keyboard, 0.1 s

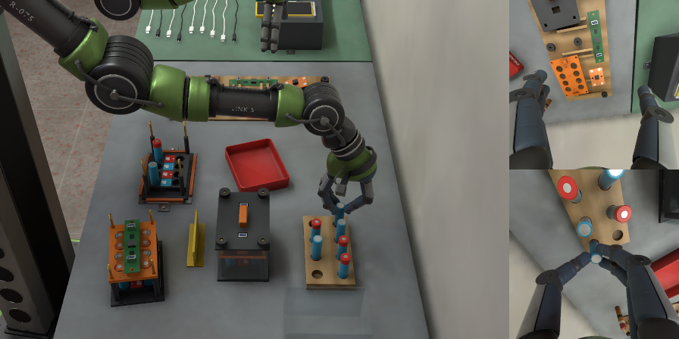R 166 929 881, -6 100 2, -96 -7 27, 7, tips 0 -13 145, 12 11 146, -12 13 146. L 50 830 1365, 0 100 0, 27 0 96, 126, tips 0 75 145, 12 -74 147, -12 -74 147. Base. Camera 1004, 0 69 73, 100 0 0

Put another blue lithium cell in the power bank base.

R> r1 s1 x7
